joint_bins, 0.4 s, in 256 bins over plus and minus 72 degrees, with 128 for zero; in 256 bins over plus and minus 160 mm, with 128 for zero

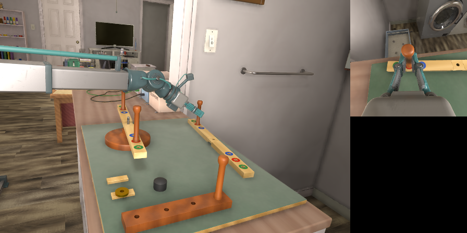R joints -9 86 200 205 -24 -32 -151, 1093 113 79, 84 -9 -53, -10 -99 0, 12. Torso joints 616. Camera 623 -685 353, 40 86 -31, 91 -40 7

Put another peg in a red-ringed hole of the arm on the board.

128 129 127 127 128 128 128 1 128
